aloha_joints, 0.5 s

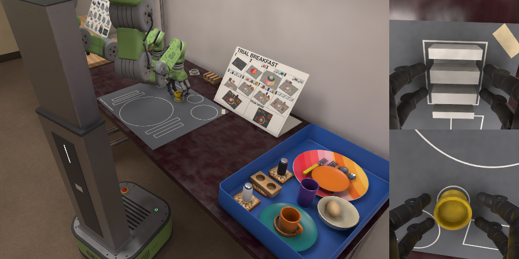R joints -19 -12 57 50 38 -116 -30, 473 -63 32, 0 0 -100, 4 100 0, 56, tips 19 -36 146, 18 36 146, -18 36 146, -18 -35 146. L joints -7 10 34 48 143 112 -45, 559 140 20, 0 0 -100, 96 -27 0, 72, tips 19 44 146, 18 -43 146, -18 -43 146, -18 43 146. Torso joints 774. Base. Camera -605 -921 823, 66 46 -60, 57 -82 0
[-0.120, 0.181, 0.595, 0.832, 2.500, 1.960, -0.789, 0.57, 0.019, 0.044, 0.146, 0.018, -0.043, 0.146, -0.018, -0.043, 0.146, -0.018, 0.043, 0.146, -0.331, -0.217, 0.986, 0.875, 0.671, -2.016, -0.529, 0.44, 0.019, -0.036, 0.146, 0.018, 0.036, 0.146, -0.018, 0.036, 0.146, -0.018, -0.035, 0.146, 0.774, 0.000, 0.000, 0.000]

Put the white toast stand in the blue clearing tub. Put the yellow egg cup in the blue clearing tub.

[-0.120, 0.181, 0.595, 0.832, 2.500, 1.960, -0.789, 0.31, 0.019, 0.029, 0.145, 0.018, -0.026, 0.145, -0.018, -0.026, 0.145, -0.018, 0.026, 0.145, -0.331, -0.218, 0.986, 0.875, 0.671, -2.016, -0.529, 0.15, 0.019, -0.022, 0.146, 0.018, 0.021, 0.145, -0.018, 0.021, 0.145, -0.018, -0.022, 0.145, 0.774, 0.000, 0.000, 0.000]
